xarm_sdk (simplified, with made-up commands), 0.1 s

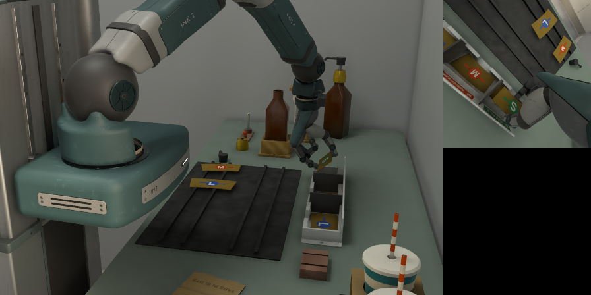R 358 534 65, 64 16 -75, -76 -2 -65, 25, tips 16 18 124, 15 73 126, 7 43 68. Base. Camera 474 -734 526, -27 91 -33, 96 29 0
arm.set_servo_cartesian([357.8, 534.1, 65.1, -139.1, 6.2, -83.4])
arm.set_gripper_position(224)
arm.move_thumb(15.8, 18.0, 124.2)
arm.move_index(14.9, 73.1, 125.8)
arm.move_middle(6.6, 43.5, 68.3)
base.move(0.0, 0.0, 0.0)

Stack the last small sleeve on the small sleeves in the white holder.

arm.set_servo_cartesian([357.1, 533.2, 44.9, -139.1, 6.5, -83.1])
arm.set_gripper_position(94)
arm.move_thumb(15.7, 22.9, 123.5)
arm.move_index(15.4, 68.1, 125.2)
arm.move_middle(6.6, 43.5, 68.2)
base.move(0.1, 0.0, 0.0)
